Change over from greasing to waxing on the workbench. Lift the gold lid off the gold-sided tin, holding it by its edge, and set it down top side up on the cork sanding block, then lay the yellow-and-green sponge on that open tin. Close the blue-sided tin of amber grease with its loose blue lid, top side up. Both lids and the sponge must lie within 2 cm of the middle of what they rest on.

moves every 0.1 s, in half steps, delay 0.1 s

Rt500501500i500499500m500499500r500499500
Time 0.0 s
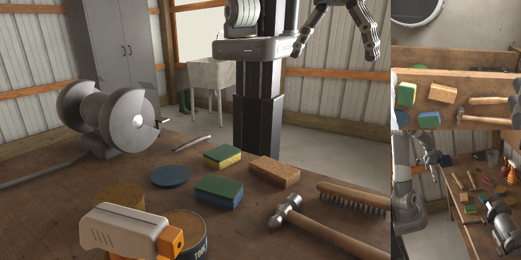C522 R587517418500600500576500435153t500408676i530590678m500590678r470590678e558393495

R488504495t500509500i500491500m500491500r500491500
R469510487t500512500i500488500m500488500r500488500
R444518474500498500500t500510499i500489499m500489499r500489499
R425524464t500508499i500490499m500490499r500490499
R414530459498496500500t500507500i500491500m500491500r500491500
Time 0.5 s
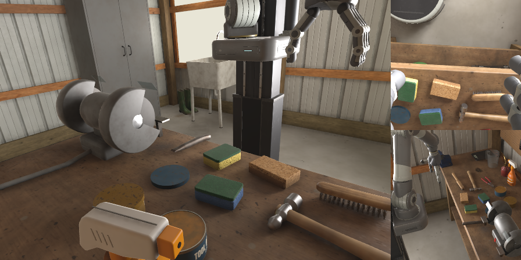C522 R578520414500600500576500435133t500420676i530576678m500576678r470576678e557393493

R410530457t500507500i500495500m500495500r500495500
R408530457498496502500t500503500i500499500m500499500r500499500
R406530455498496502500t500503501i500495500m500495500r500495500
R406532457498496502500t500500499i500498500m500498500r500498500
R408532457498496502500t500501500
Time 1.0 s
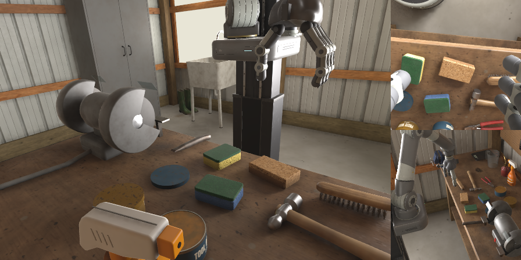C522 R553529402499600499579500438119t500426677i530568678m500568678r470568678e551398482

R408530457498494502500t500511501i500495501m500495501r500495501
R408530457498494502500t500503500i500501500m500501500r500501500
R408530457496496502500e468532459
R408530457496496502500e468534459
R410530457498496502500t500498499
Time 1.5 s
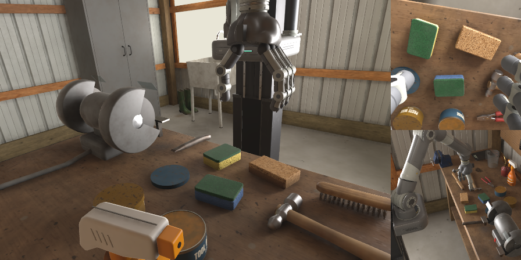C522 R527537390499600497582500442114t500431677i530568678m500568678r470568678e541406469

R408532457498496502500
R408532457498496502500
R408530457496496502500
R408530457496496502500
R408530457498496500500
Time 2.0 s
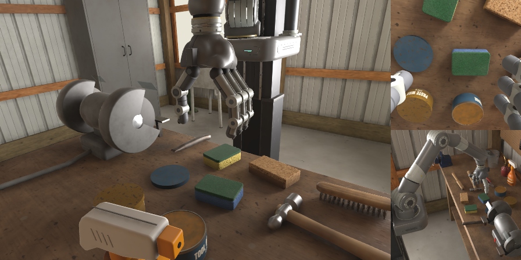C522 R501546377498600496584500446116t500429676i530568678m500568678r470568678e529418458

R408530455498496502500
R408532457496496502500
R408532457496494502500
R406530457
R410530457498496502500
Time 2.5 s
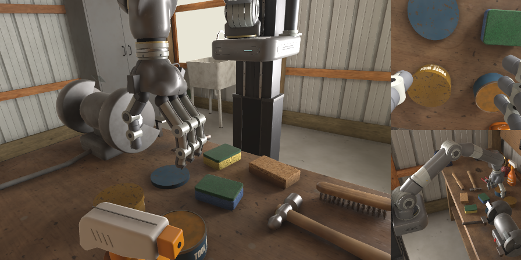C522 R475555365498600495586499450116t500429676i530568678m500568678r470568678e514437449

R416530460498496502500
R429524465
R446518475
R469510485
R489502493
